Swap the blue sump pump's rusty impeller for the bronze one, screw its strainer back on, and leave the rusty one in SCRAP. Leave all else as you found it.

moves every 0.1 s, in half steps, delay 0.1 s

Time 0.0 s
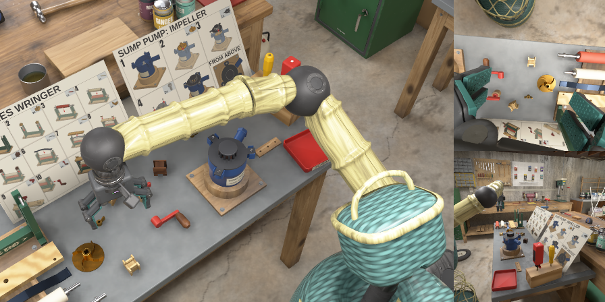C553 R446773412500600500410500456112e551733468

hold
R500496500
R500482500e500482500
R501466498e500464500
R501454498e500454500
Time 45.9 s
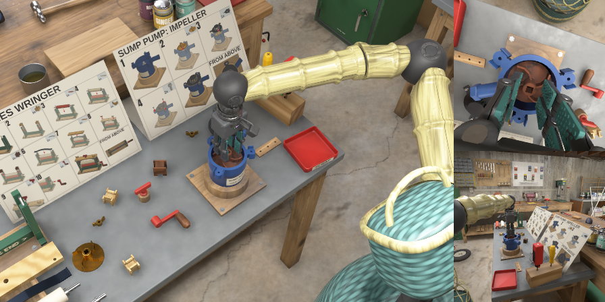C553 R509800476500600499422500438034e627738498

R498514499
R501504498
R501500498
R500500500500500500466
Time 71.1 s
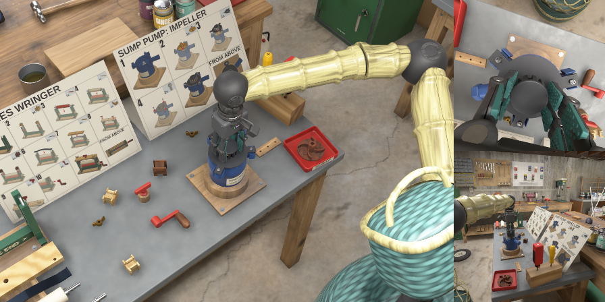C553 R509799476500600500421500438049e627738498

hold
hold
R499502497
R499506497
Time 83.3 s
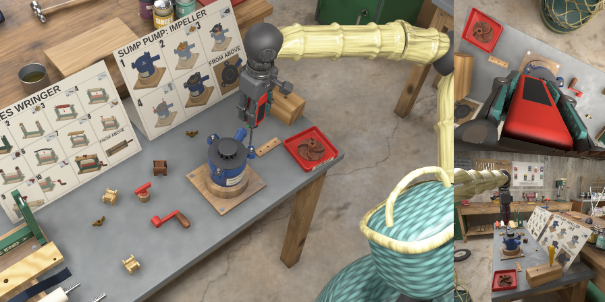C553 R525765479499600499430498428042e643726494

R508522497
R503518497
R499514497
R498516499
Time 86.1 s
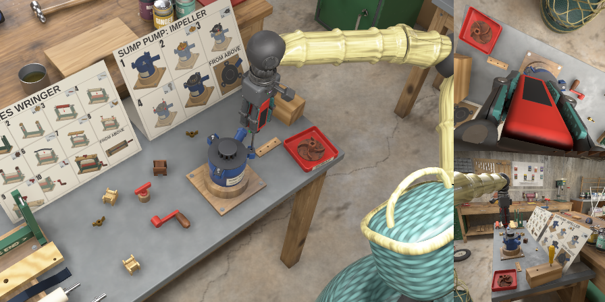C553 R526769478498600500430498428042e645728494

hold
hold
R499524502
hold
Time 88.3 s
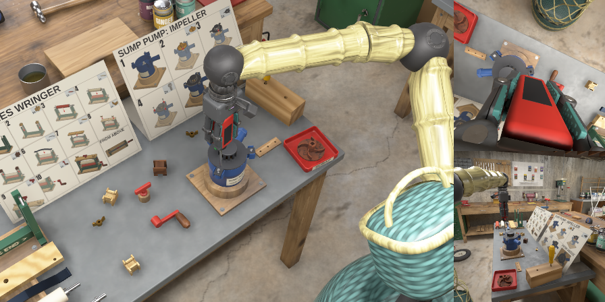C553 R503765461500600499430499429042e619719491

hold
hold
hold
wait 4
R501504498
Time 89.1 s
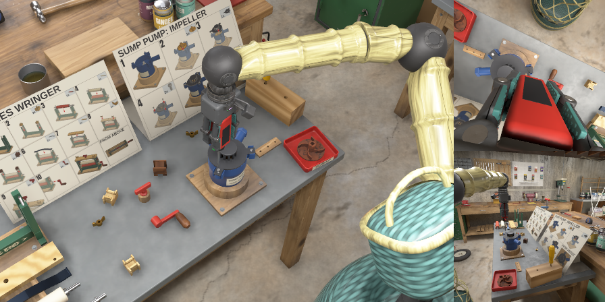C553 R503766461500600499430499429042e619720491

R502512496
R502516494
R502514496
R501514498
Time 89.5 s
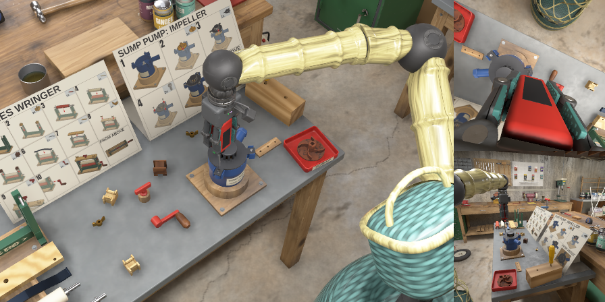C553 R503768461499600499430499429042e619721491

R500516500
R499520502
R499522502
hold
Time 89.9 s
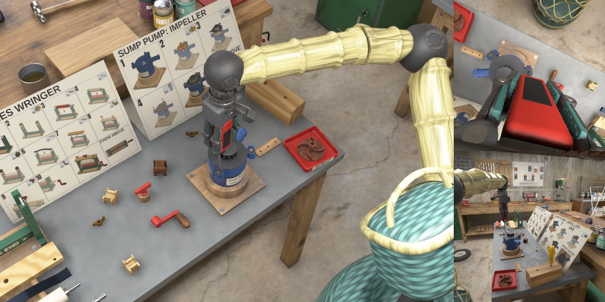C553 R503768460499600499430499429042e619721492

hold
hold
hold
hold
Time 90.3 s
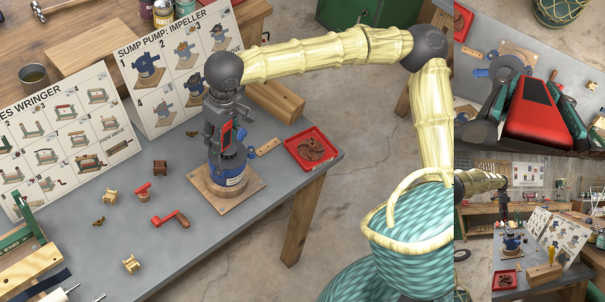C553 R503768460499600499430499429042e619721492

R500522500
hold
R499522502
hold
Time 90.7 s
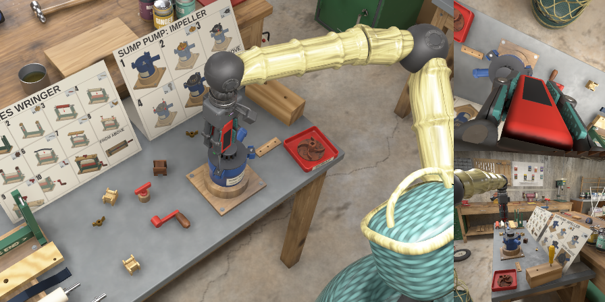C553 R503768460499600500430499429042e619721492

R499522502
R498524499
hold
hold
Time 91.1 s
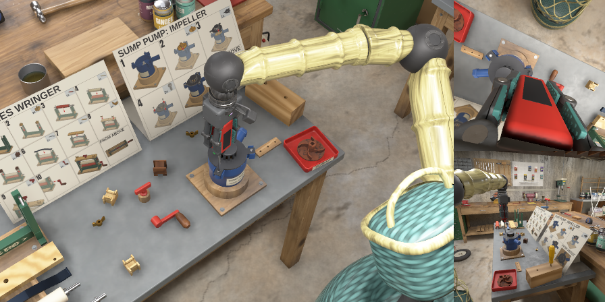C553 R503769460499600500430499429042e619721492

R499522502
hold
R499522502
hold
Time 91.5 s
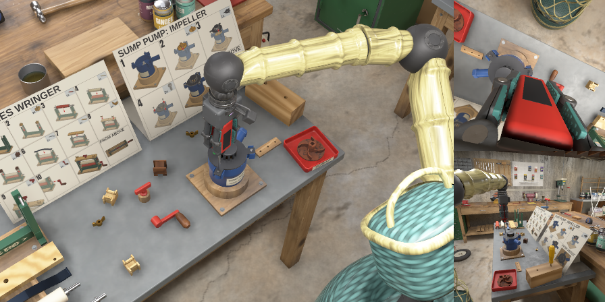C553 R503769460499600499430499429042e619721492

R499524502
hold
hold
hold
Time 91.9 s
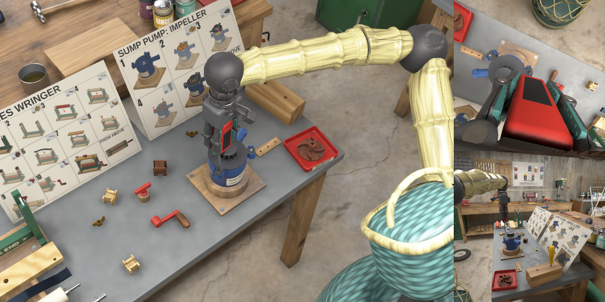C553 R503769460499600499430499429042e619721492

hold
R500522500
hold
hold
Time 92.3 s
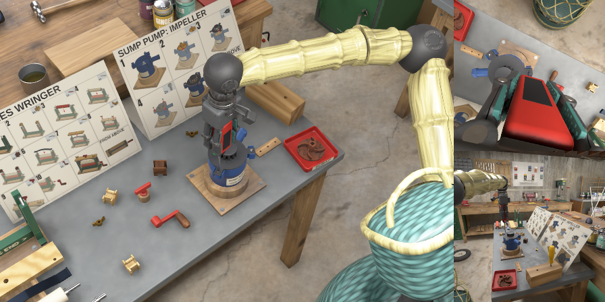C553 R503769460499600500431499427042e619721492

R499524502
hold
hold
R499504502
R499486502
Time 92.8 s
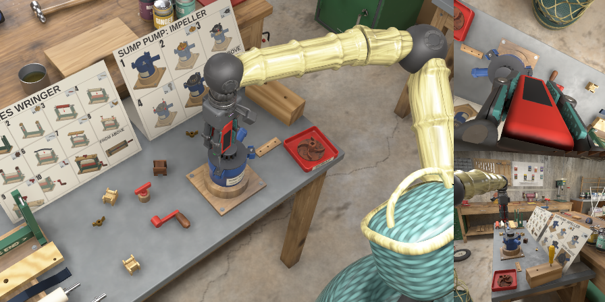C553 R503769460499600500431499427042e619721492

R500466500
R498450504
R488446528
R477456555
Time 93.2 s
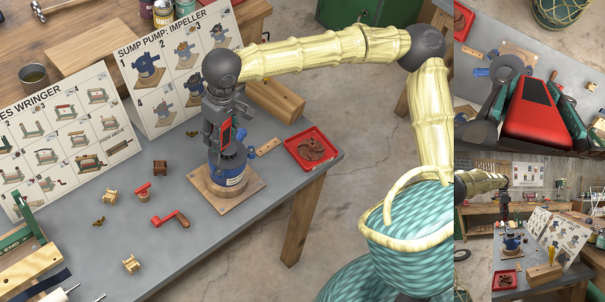C553 R503765462500600498430499428042e619721491

R473502575500502500500
R478514588
R492508581
R499504569
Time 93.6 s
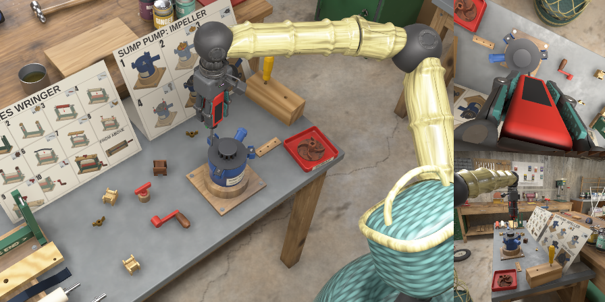C553 R498763479500600498429498429042e617721491

R502508553
R502510538
R502502516
hold
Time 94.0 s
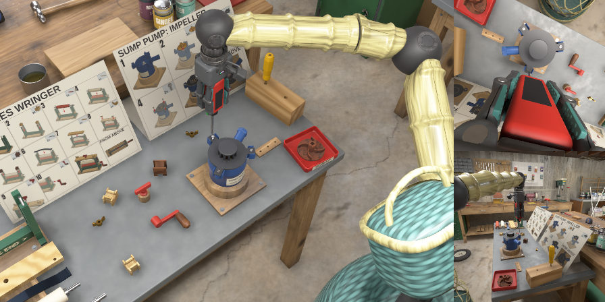C553 R499765490500600498429498429042e618724493

hold
R500500500
hold
hold
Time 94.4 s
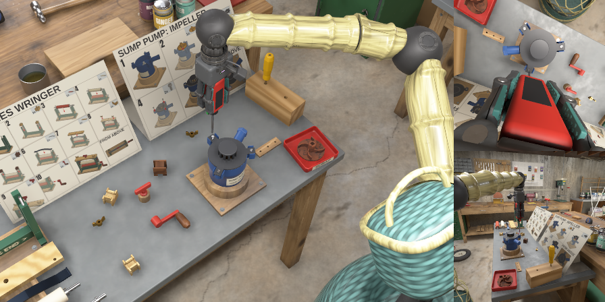C553 R499765490499600499429499429042e618724493

R502504496
R504516495
R503522497
R503516499
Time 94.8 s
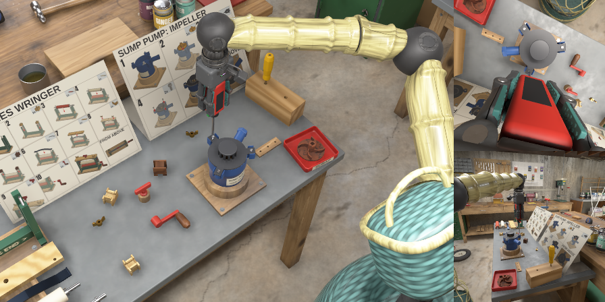C553 R499768489499600499429499429042e618724493

R501512498
R500518500
R500520500
R499522502
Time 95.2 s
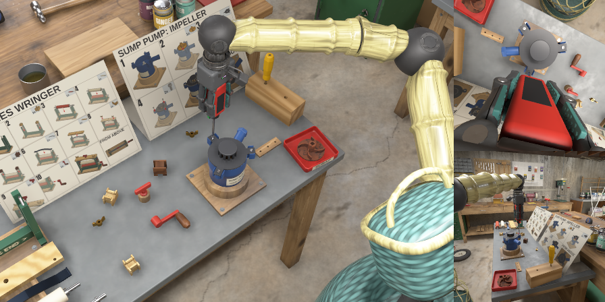C553 R500768489499600499429498429042e619725493

R497524501
hold
hold
hold
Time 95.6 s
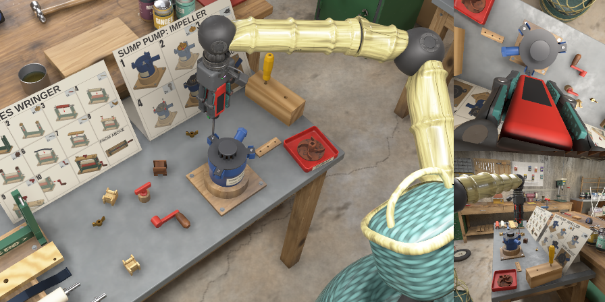C553 R500768489499600499429499429042e619725493

hold
hold
hold
R500524500
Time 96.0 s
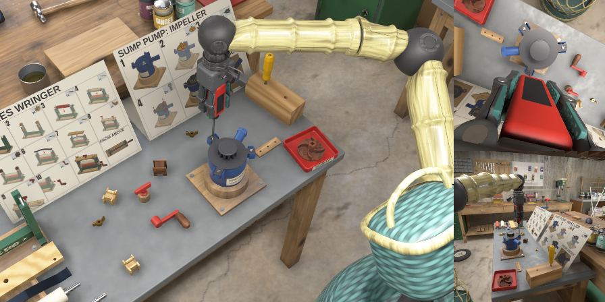C553 R500768489499600499429499429042e619725493

hold
R499524502
R497526501
hold
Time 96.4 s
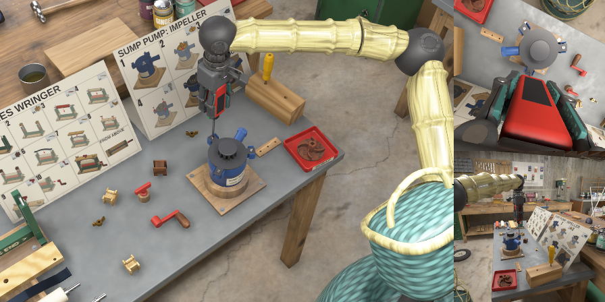C553 R500769489498600499429498429042e619725493

hold
hold
R499526502
hold
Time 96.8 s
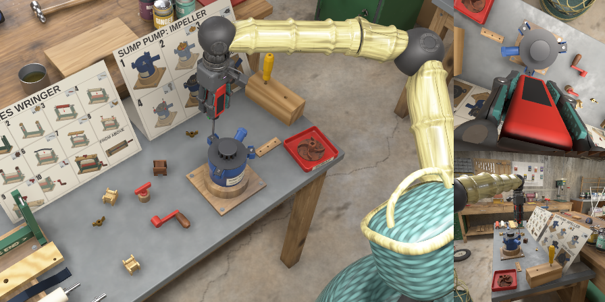C553 R500769489499600500429499429042e619725493

hold
hold
R497526501
hold
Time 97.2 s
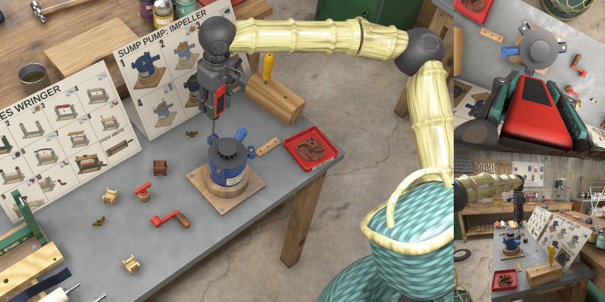C553 R500769489499600499429499429042e619725494

hold
R499526502
R499526502
hold
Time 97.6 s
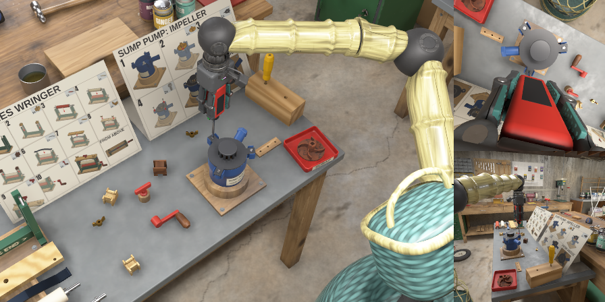C553 R500769489499600499430499428042e619726494

R499526502
hold
hold
R499528502
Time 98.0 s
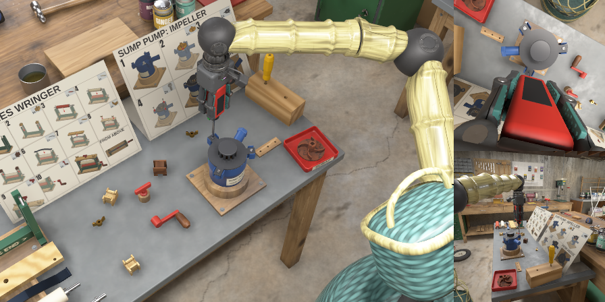C553 R500769489499600499431499428042e619726494

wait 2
R499508502
R499490502
R499470502
R505454504
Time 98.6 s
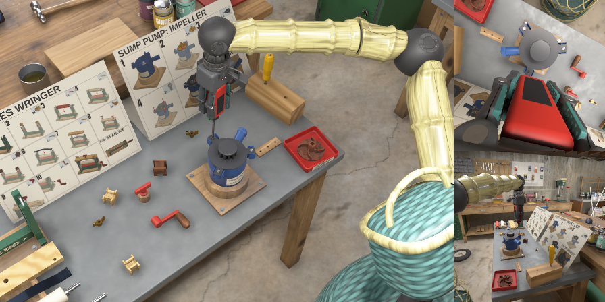C553 R499769489499600498431498428042e619726494

R529452525
R556456552
R570502566
R572524578
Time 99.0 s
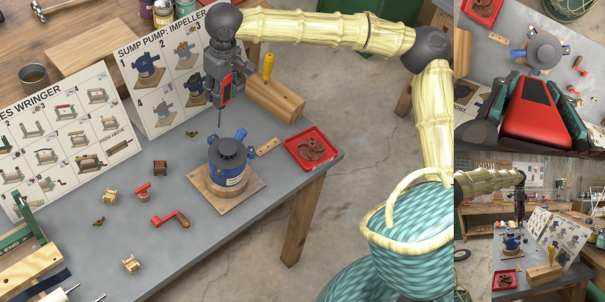C553 R506762494499600499429499429042e624724493

R569526574
R571526569
R570530566
R568534570
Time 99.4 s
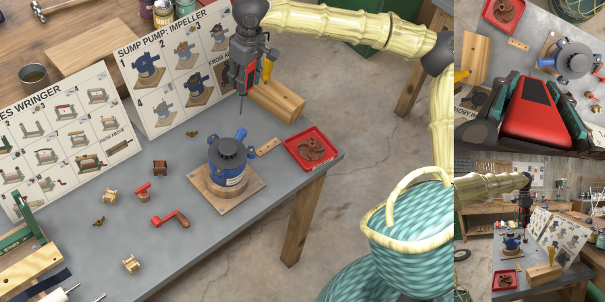C553 R521769511499600498429498429042e639729495

R568534570
R568532570
R568532570e551534502
R568532570502500501500
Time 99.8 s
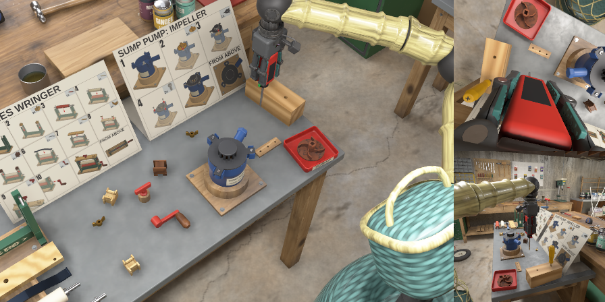C553 R537777526499600498429498429042e651735495

R567532567
R562528560
R544518544503500499500
R529512529
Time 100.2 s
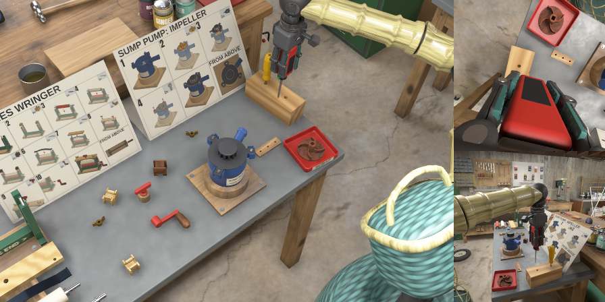C553 R552784541499600499430498429042e662741495

R512504512
R503498503
hold
hold
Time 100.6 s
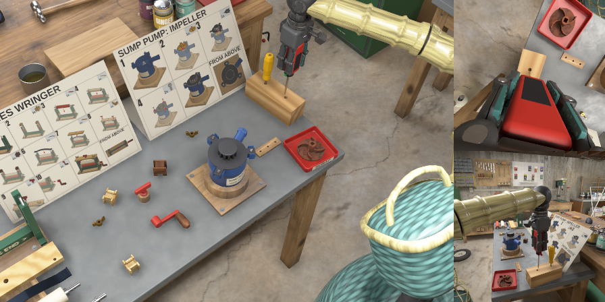C553 R556786545499600499430499429042e664743495

hold
hold
R499496497
hold
R499496497
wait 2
R500504494501500498500
R503510493
R502512494
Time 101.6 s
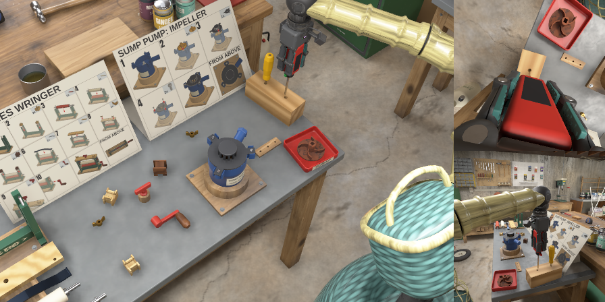C553 R556787545500600500430500429042e664742495

R502512496
R499514497
R499518497
R499530497
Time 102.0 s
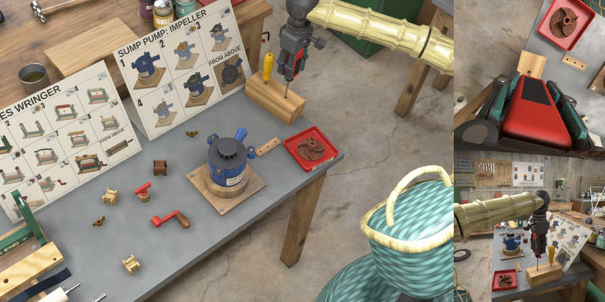C553 R556790544500600500430500429042e665744495

R500542500
R500548500
R499546497
R497532497
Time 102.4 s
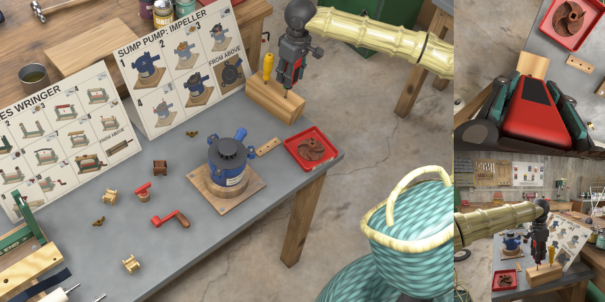C553 R556800544500600500429500429042e665747495

R499516497
R498504499
hold
hold
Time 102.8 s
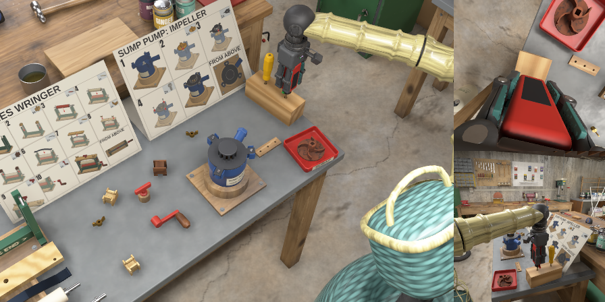C553 R556804544500600500430500429042e666749496

R499498497500500500500
R499500497500500500526
Re499508502
hold
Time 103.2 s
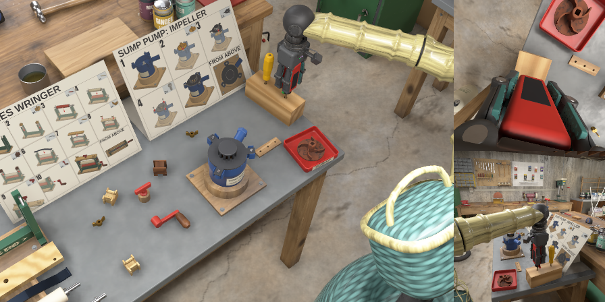C553 R556804544500600500430500429054e665749496

R500500500
R503496497500500500507
R512484488
R523468475500500500512
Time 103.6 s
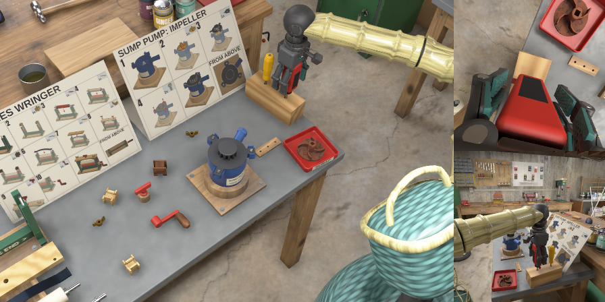C553 R557804544500600500430500429075e666750496

R537452463
R546440456500500500514
R548438453
R548440453498500499512
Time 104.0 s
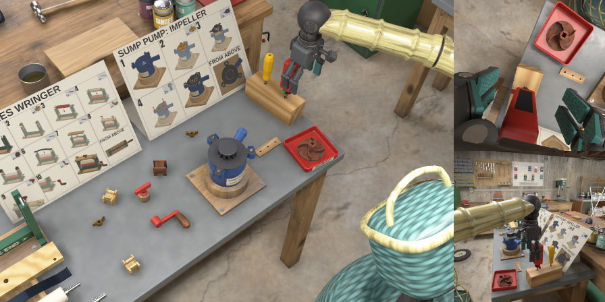C553 R565793536500600500430500429099e674747492

R544444458
R540448462499500497505
R529460471
R517474479
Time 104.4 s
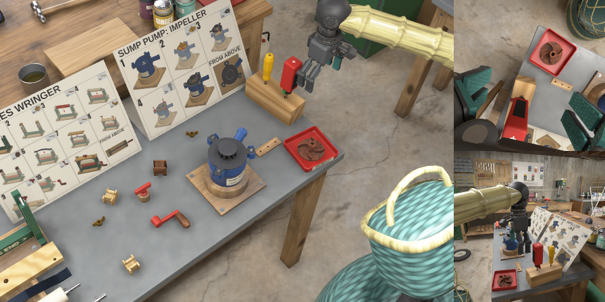C553 R574782527500600500430500429112e684743487

R507488488
R502496496
hold
hold
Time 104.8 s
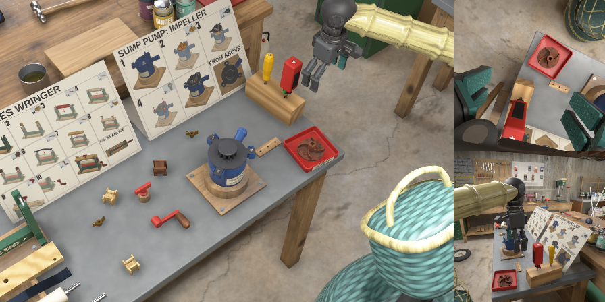C553 R576779525501600500430500429112e687743486

hold
hold
hold
hold
